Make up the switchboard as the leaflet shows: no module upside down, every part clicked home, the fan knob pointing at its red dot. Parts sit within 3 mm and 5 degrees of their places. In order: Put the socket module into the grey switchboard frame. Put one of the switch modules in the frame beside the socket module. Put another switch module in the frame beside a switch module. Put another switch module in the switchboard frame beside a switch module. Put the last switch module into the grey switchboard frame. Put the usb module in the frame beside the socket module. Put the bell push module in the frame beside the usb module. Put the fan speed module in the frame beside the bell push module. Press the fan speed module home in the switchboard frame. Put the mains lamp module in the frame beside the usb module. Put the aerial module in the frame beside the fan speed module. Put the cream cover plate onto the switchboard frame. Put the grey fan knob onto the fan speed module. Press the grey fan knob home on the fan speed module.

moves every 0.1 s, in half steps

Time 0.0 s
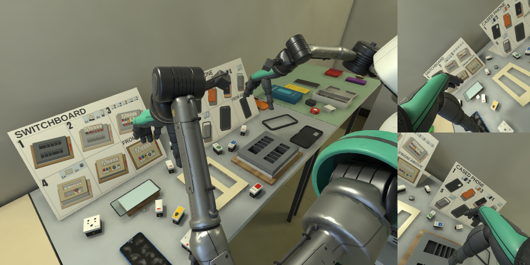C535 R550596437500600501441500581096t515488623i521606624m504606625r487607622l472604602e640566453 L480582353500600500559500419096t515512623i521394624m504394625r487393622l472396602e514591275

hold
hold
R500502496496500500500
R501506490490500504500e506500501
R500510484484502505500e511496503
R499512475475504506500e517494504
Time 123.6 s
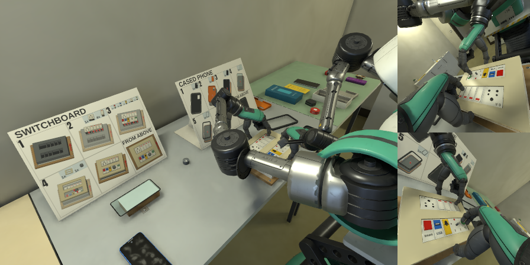C535 R580639421501596529495471595056t515511624i524582626m507582625r490540566l478539560e622558442 L559638443530595498405530512036t515489624i515418626m506456574r490460566l479461560e520598368

Rt509514500
R496498505 L505502497
R496502505 L505506497
R500504500t509515499 L503506501
R509502492500504504500 L495504510498496501500
R508492479493504504500 L480494510499496510500
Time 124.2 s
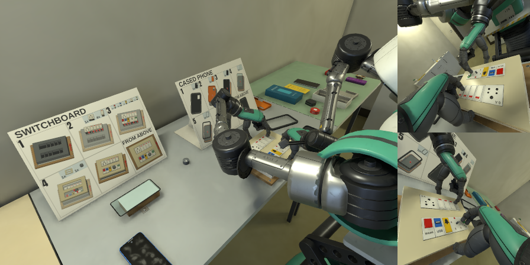C535 R581640420500596529495471596051t518516625i524582626m507582625r490540566l478539560e621559442 L558639444530595497405530511033t518485624i515418626m506456574r490460566l479461560e521598369

R498478462480502503500t506509499 L465478500501498521500
R489480448472500501500t503504499 L452478490501500528500t503495500
R485498441468500498500t497495500 L444498485503500531500t497505501
R488516453476500499500t493489501 L457516487503500524500t493511501
R494520475487500498500t493489501 L478520495t493511501
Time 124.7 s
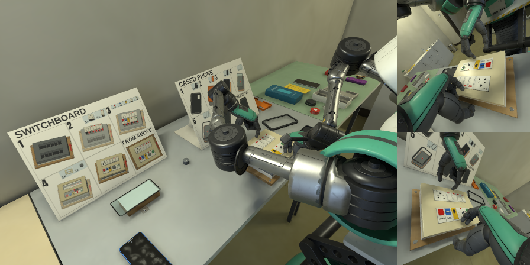C535 R579639408500600509496491600047t520520624i524582626m507582625r490540566l478539560e622562444 L546638442508600499401508511028t520481624i515418626m506456574r490460566l479461560e517593366

R499518494t495492500 L496518500499500503500t495508500
R501516502 L501518502e503500501
R503516501 L502516499
Ri500501500 L500516500
R501512502497500499500m500501501
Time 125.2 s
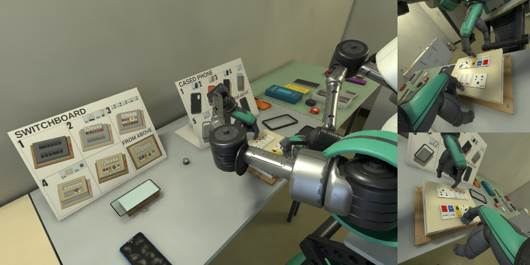C535 R579641407499600509496491600055t515512624i524582625m507582625r490540566l478539560e621563443 L546640442508600500401508511036t515488624i514419625m506456574r490460566l479461560e518593366

L498514501499500503500
Li501499500
R501500502494500499500 L501500502
R501476502m499501501 L499474503499498503500i501499500
R500466504494498499500m499501501 L498462501499496503500
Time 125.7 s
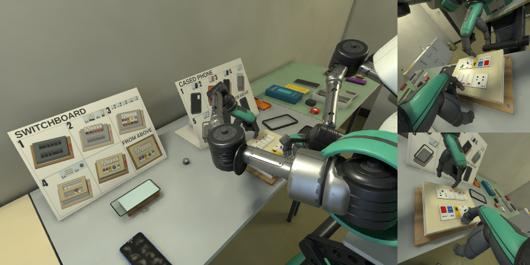C535 R579638407500600507496493600056t515512624i524582625m506583626r490540566l478539560e622563444 L545637443508600499401508510037t515489624i515418625m506456574r490460566l479461560e517592366

R501474502 L501470497
Rm500499500
hold
Li500501500
hold
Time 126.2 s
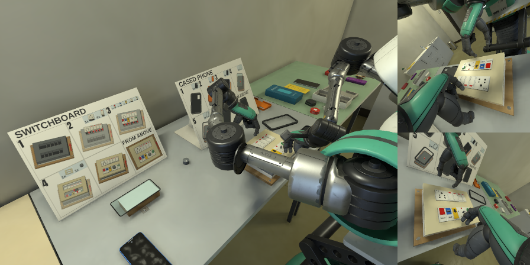C535 R579636407500600506495494600056t515512624i524582625m506582626r490540566l478539560e624561445 L545635442507600499401507509037t515489624i515418625m506456574r490460566l479461560e516591366

hold
R499500498
L500500500
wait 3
Li500498501m500500501
Lt500506501i501493501m500499511
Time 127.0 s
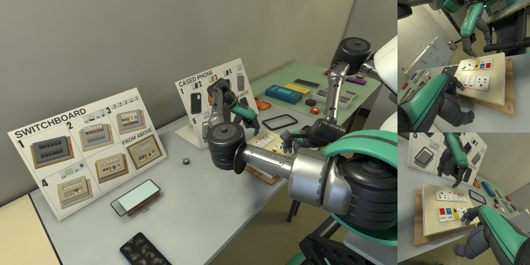C535 R579636407500600506495494600056t515512624i524582625m506582626r490540566l478539560e623561444 L545635442507600499401507509037t515489624i515418625m506456574r490460566l479461560e516591366

Lt500514501i504484501m499486535
Lt500520500i506480499m499463547
Lt500518498i507484498m500442538
Lm501451518
Lm501470503
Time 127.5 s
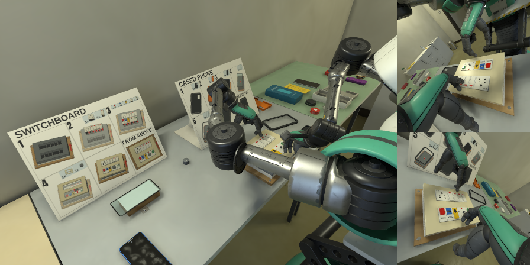C535 R579636407500600506495494600056t515512624i524582625m506582626r490540566l478539560e623561444 L545635442507600499401507509096t515511623i523395625m505405626r490460566l479461560e516591366

Lm501489499
hold
R510490520490492499500e545478519 L482494494500486500500t500495501i500508501m500506499
R525472555472478496500e628468553 L451484485501458502500t500489501i500514501m500512500
R540460584462466495500 L424480476499434503500t500486501i500514500m500512500
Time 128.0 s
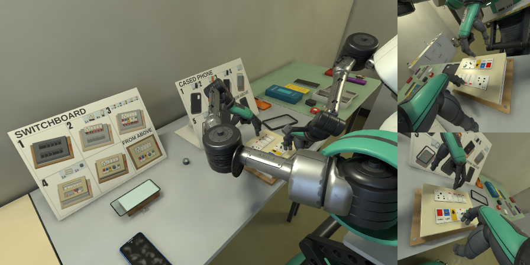C535 R581634412501600497489503599056t515512624i524582625m506582626r490540566l478539560e634558449 L541634441506600500400506496091t515507624i523402626m506400625r490460566l479461560e513590361

R548464597461460494500 L412486472499424503500t500487500i500511500m500513500e440492398
R550474605470458493500 L407494470499422503500t500487500i500512500m500512500e451490397
R551482607480456494500 L401498469499422503500t500488500i500506500m500512500e463490401
R550482605492456498500 L401498469498420501500t500493500i500505500m500505500e473488406
R552484604504456502500 L404500470497420502500t499500500i501500500m500501500e481486415
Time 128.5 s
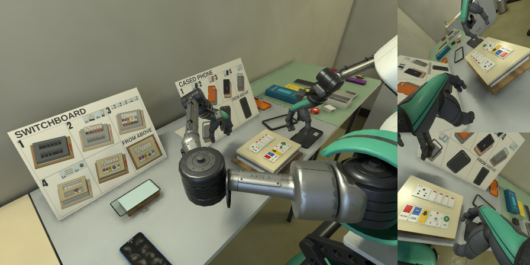C535 R594627438512596476454527585056t515512624i524582625m506582626r490540566l478539560e681564453 L516632434503600503427504432056t515488624i523417625m506418625r490460566l479461560e501588335

R555484602515458509500 L406500469497422502500t500496500i500504500m500502500r500500499l500500499e486486424
R557482601522458517500 L405504471497422502500t499500500i500501500m500501500r500499500l501500500e491486433
R554484591525460522500 L407512470498422501500t500495500i500502500m500502500r500499500e495488442
R544488572524468520500 L411524473498422501500t501488499i500506500m500506499r500500498l500500498
R529492548517478516500 L425540478497428502500t500499500i500501500m500501500r500501500l500501500
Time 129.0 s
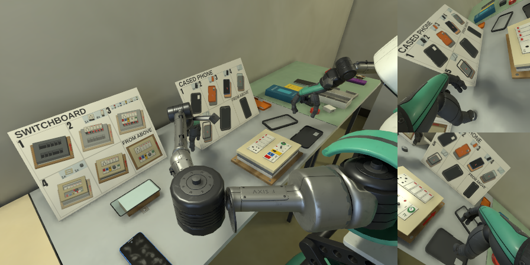C535 R608624462503600496425505566056t515512624i524582625m506582626r490540566l478539560e709576440 L491635426501600501490501401049t515484624i524420625m506420625r490459565l479461559e499585318

R513496525 L454548486498444501500t500503500l500500501
L480542494498464501500i500497500l500500501
L494524499498484501500
Lt500501500
hold
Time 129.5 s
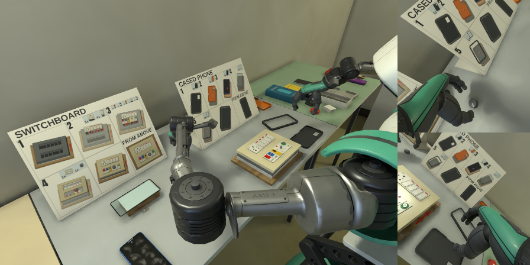C535 R609623466500600500422500563056t515512624i524582625m506582626r490540566l478539560e712577437 L485643425500600500519500402052t515487624i524420625m506420625r490460566l478461559e499586316

hold
hold
hold
L500502500
hold
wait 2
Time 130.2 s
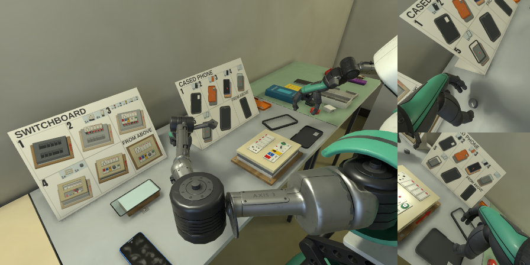C535 R609623466500600500422500563056t515512624i524582625m506582626r490540566l478539560e712577437 L485643425500600500519500402052t515487624i524420625m506420625r490460566l478461559e499586317

L499514498t500495500i500504500m500504500
L499528498i500505500m500505500
L499538498t500495500i500505500
L500536500t500496500i500505500m500505500
L500528500t500496500i500505500m500505500
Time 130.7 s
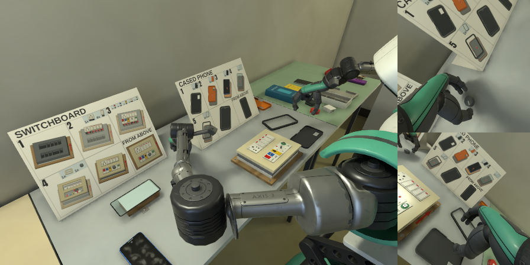C535 R609623466500600500422500563056t515512624i524582625m506582626r490540566l478539560e712577437 L484650424500600500519500402041t515482624i524425625m506425625r490460566l478461559e499588317

L502518499t500496500i500505500m500505500
Lt500496500i500505500m500505500
Lt500496500i500505500m500505500
Lt500496500i500505500m500505500
Lt500496500i500505500m500505500
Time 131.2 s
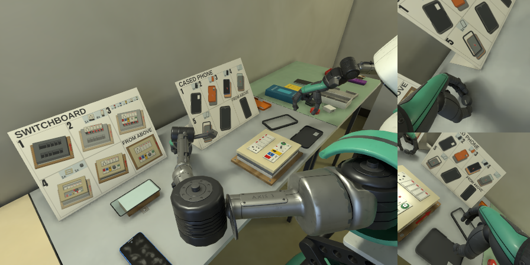C535 R609623466500600500422500563056t515512624i524582625m506582626r490540566l478539560e712577437 L485652424500600500519500402027t515476624i524433625m506433625r490460566l478461559e499589317

Lt500496500i500505500m500505500
Lt500496500i500505500m500505500
Lt500498500i500505500m500505500
Li500501500m500501500
Lt500494499i499502499m500502499r500499500
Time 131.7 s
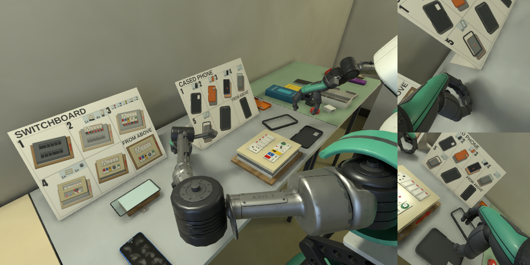C535 R609623466500600500422500563056t515512624i524582625m506582626r490540566l478539560e712577437 L485652424500600500519500402021t515474625i524439626m506438626r490460566l478461559e499589317

Lt501488497i499503498m500503498r500499498l501500497
L500496500t501486496i499505498m500505497r500500497
L500474500t501488497r500500497
L501448502500504500500t501488497i499507498m500507497r500500497l501500497e498478497
L510422501500526500500m500507498r500500497
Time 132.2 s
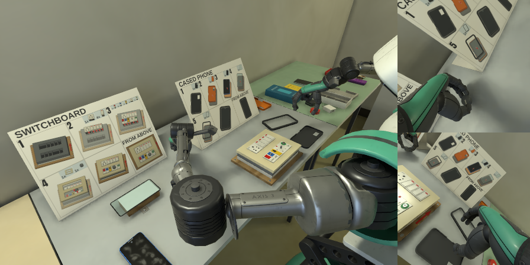C535 R609623466500600500422501563056t515512624i524582625m506582626r490540566l478539560e712577437 L485647425500600500518500402019t515472624i524438625m506437625r490460562l479461556e499587317

L526410500500550500500
L552420501500566500500r500500497l500500498
L577442502499572498500
L594466504499576498500
L603482503501578497500r500499498l500499498e500502535
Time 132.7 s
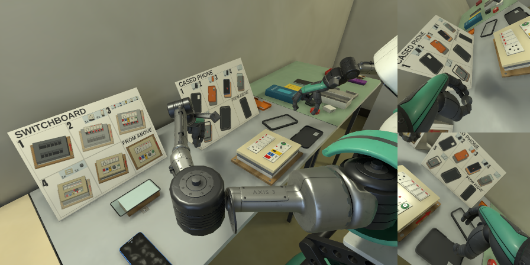C535 R609623466500600500422500563056t515512624i524582625m506582626r490540566l478539560e712577437 L499630425499600500463500407019t515472624i524439625m506438625r491460559l479461553e499584320

L607492502501578497500
L605498503499576498500
L605500503499576498500r499499499l500499499
L607500502499578498500
L607500502499578498500e516504572
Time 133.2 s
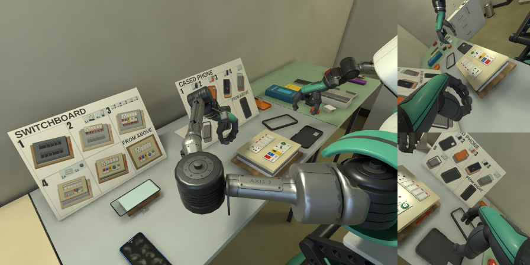C535 R609623466500600500422500563056t515512624i524582625m506582626r490540566l478539560e712577437 L526629425500600500412500452019t515472624i524439625m506438625r490459557l478459551e500587333

L607500502499576498500r500499499l500499500e521502576
L604500502500576500500e528504579
L604500502500576500500e534506582
L604500502499574498500e542502587
L604500502499574498500e549502587
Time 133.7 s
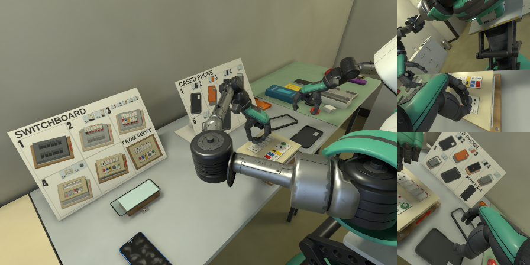C535 R609623466500600500422501563056t515512624i524582625m506582626r490540566l478539560e712577437 L554629425500600500402500519019t515472624i524439625m506438625r490458556l478458551e508587354

L603504503500576500500e559502588
L600508502500572500500e566502584
L578514501500558500500e558504563
L551520499500542500500e544506541
L525516499499522498500
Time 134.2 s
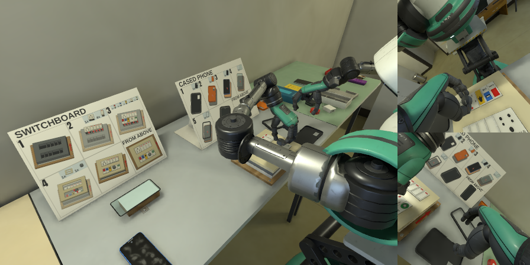C535 R609623466500600500422500563056t515512624i524582625m506582626r490540566l478539560e712577437 L576632426499600500428500569019t515472624i524439625m506438625r490458556l478458551e522588373

hold
L500500500502500499500
hold
hold
L499502498502498499500
